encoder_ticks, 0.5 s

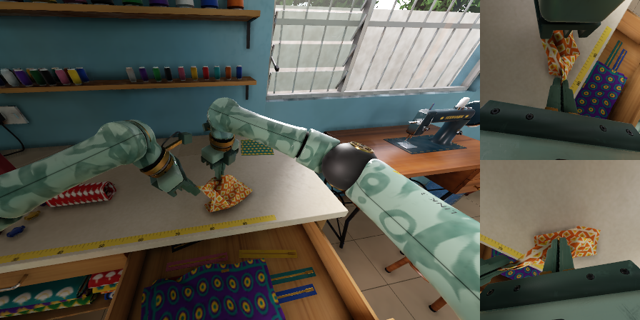R joints 101 9 -75 68 114 -112 52, 632 -18 244, 14 12 -98, 66 -76 0, 2. L joints 95 34 -72 102 112 -90 22, 560 56 255, 17 -44 -88, -94 -34 -1, 2. Torso joints 196. Base. Head -10 35. Camera 219 -15 586, 81 -14 -57, -17 -98 0
3194,2155,1194,2824,3344,776,2644,2,3127,2436,1229,3213,3322,1027,2300,2,196,0,0,2048,1934,2447

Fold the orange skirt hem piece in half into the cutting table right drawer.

3294,2239,1143,2965,3463,731,2945,2,3208,2408,1240,3183,3464,944,2258,0,196,0,0,2048,1933,2447
